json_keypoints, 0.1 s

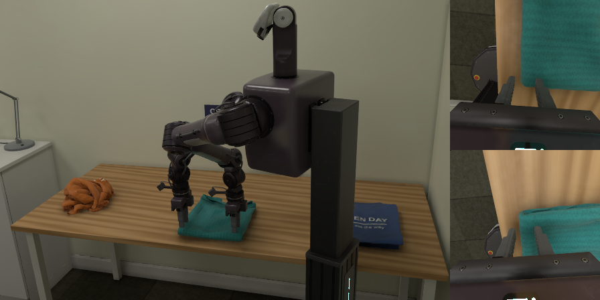R 519 -9 67, 0 0 -100, 33 -94 0, 33. L 316 -81 67, 1 0 -100, 33 -94 0, 36. Base. Camera -586 1194 938, 56 -76 -33, -82 -58 -5
{"right": {"points": [518.9, -8.9, 187.0, 509.8, 16.2, 67.1, 527.7, -34.0, 67.0]}, "left": {"points": [315.1, -81.1, 187.0, 325.6, -107.7, 67.2, 307.0, -55.0, 66.9]}, "base": [0.0, 0.0, 0.000]}

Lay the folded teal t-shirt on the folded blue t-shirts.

{"right": {"points": [518.9, -8.2, 186.0, 509.8, 16.2, 65.9, 527.6, -34.0, 66.2]}, "left": {"points": [315.5, -80.7, 186.2, 325.9, -108.0, 66.5, 307.3, -55.2, 66.0]}, "base": [0.1, 0.2, 0.000]}
